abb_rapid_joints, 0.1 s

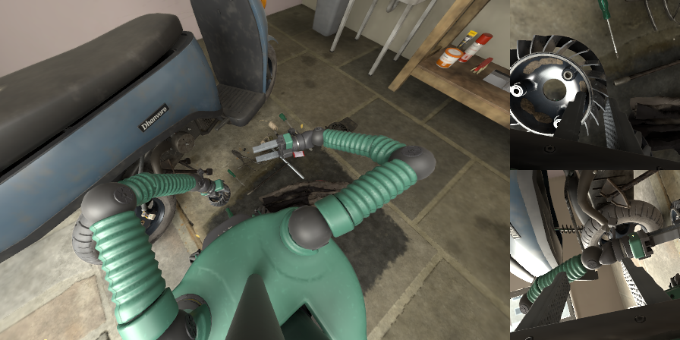R joints 102 72 61 115 13 61 -32, 390 -267 457, 37 91 -17, -7 -15 -99, 67. L joints -4 66 28 100 -23 13 15, 442 -89 188, 0 -37 -93, -37 -86 34, 26. Torso joints 89. Camera 84 -39 1057, 38 -26 -89, -58 -82 0
T_ROB_R: MoveAbsJ [101.9,72.1,61.5,114.6,13.4,60.9,-31.8], vmax, fine, tool0;
T_ROB_R: g_MoveTo 67.3;
T_ROB_L: MoveAbsJ [-3.5,65.7,28.5,99.7,-22.6,12.6,15.0], vmax, fine, tool0;
T_ROB_L: g_MoveTo 25.8;
Set_torso [89.1];

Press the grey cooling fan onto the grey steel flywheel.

T_ROB_R: MoveAbsJ [102.0,72.2,61.8,114.6,13.5,63.5,-31.7], vmax, fine, tool0;
T_ROB_L: MoveAbsJ [9.3,64.8,39.4,106.7,-23.4,11.7,7.9], vmax, fine, tool0;
T_ROB_L: g_MoveTo 0.3;
